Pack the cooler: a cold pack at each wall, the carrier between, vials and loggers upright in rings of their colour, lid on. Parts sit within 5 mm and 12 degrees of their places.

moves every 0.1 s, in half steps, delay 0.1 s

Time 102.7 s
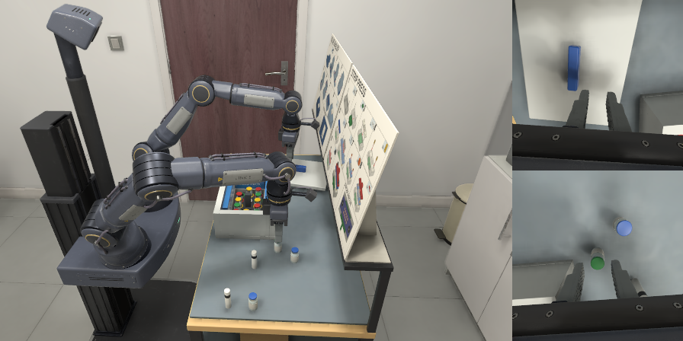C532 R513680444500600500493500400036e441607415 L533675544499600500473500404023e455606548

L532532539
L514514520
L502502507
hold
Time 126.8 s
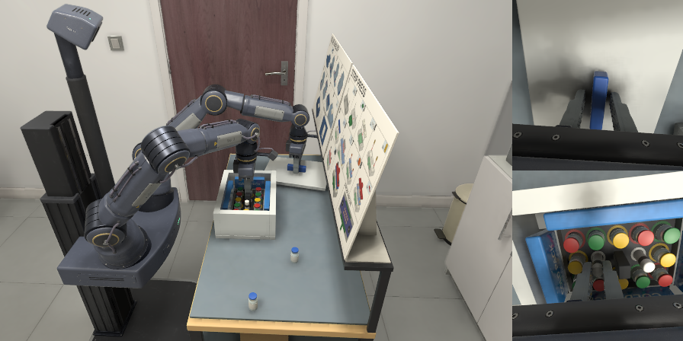C532 R490678497501600501492501400013e442602437 L538688549500600500472500404033e461612550

hold
R498498500500500500510 L498498500500500500467
hold
hold
hold
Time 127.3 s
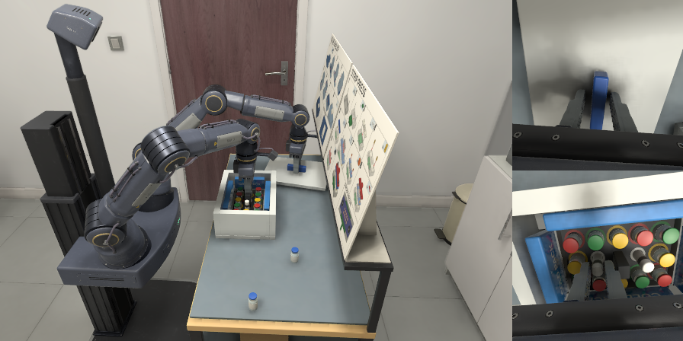C532 R490678497501600501492501400023e442602437 L538688549500600500472500404022e461612550

hold
R498500500
R498498500 L496494499
R498486500 L496476499500504500500
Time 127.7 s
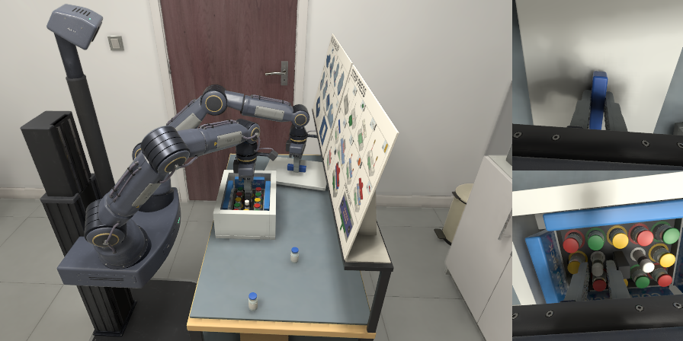C532 R490678497500600501492501400023e442602437 L538688549500600500472500404017e461612550

R498470500 L497452497500508500500
R496454499 L491428487500518498500
R495446497 L483412479500528498500
R488448489 L476406471500534500500
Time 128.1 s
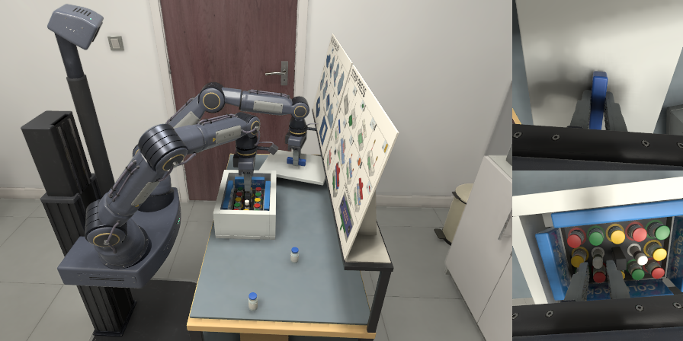C532 R490671497501600501492501400023e441601437 L537678548500600500462500407017e459610550

R479456478 L475412469500534500500
R466466465 L472426464500534500500
R454472452 L466436456500536498500
R450478446 L459450449500536498500
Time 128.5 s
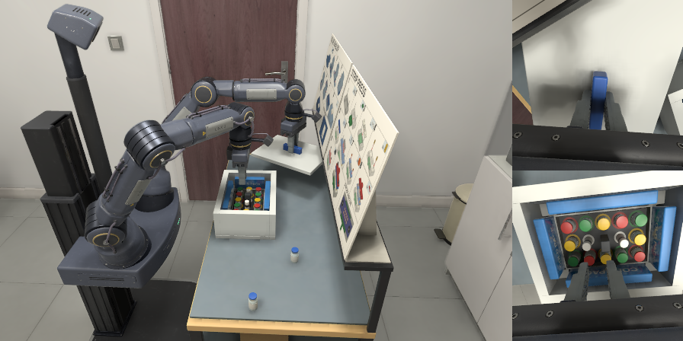C532 R484661490501600501492501400023e431595431 L530659540500600500436500423017e452603549

R448484446e447482456 L454462445500534500500
R448488444 L449474438500534502500
R449492442 L447484433500534500500
R448496446 L445490431500534500500
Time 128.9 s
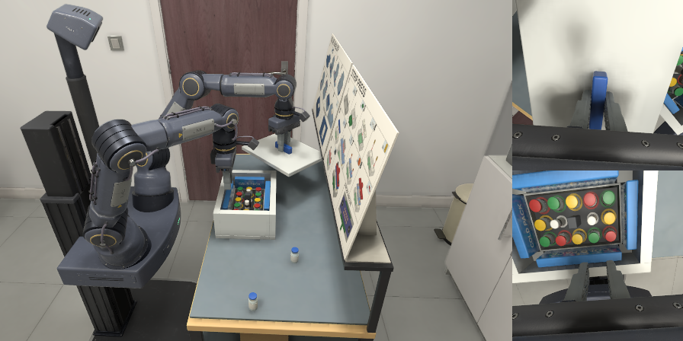C532 R473659478501600501492501400023e417591422 L520654527500600500418500442017e444596547

R446498445 L441494430500536500500
R448500446 L441496430500536500500
R448502446 L442494428498536500500
R448504444 L442494428498534500500
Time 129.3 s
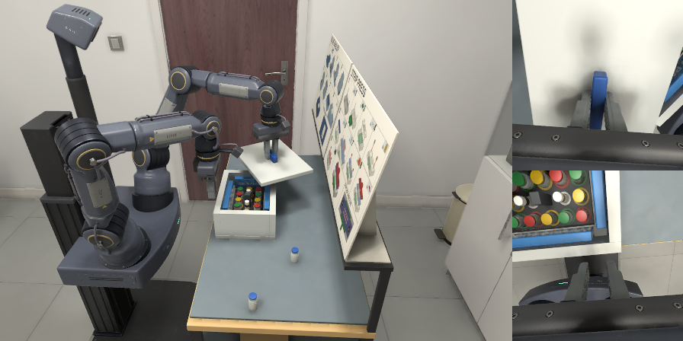C532 R463659468501600501492501400023e405588418 L509654513500600500407500464017e438593546

R448504444 L442494428500534500500
R448504446 L443496430500536500500
R446504445 L443498430500536502500
R449504448 L449502440500530502500
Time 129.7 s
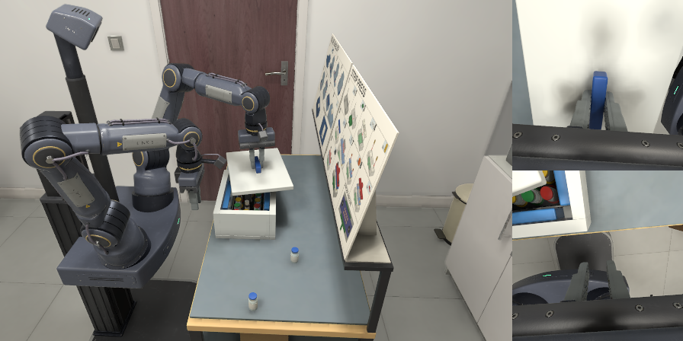C532 R450660454501600501492501400023e381586418 L495654496500600500400500493017e433590543

R452502451 L459512451500526500500
R464502462 L478522474500516500500
R475502477 L491528494500508500500e500500492
R488500489 L500518502
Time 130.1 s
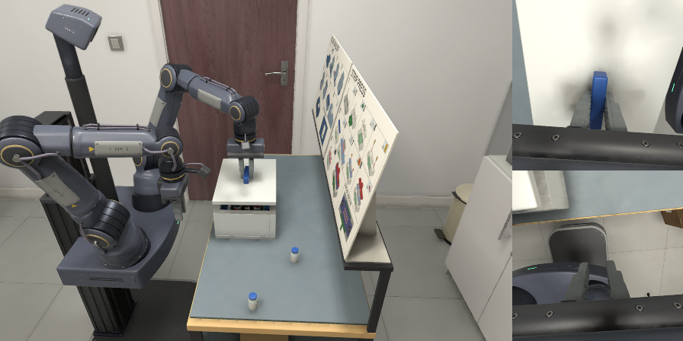C532 R442661446501600501492501400023e368588422 L490659489500600500400500507017e432590541

L498502501
L498496501
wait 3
R498500501
R497500503 L499496504
hold
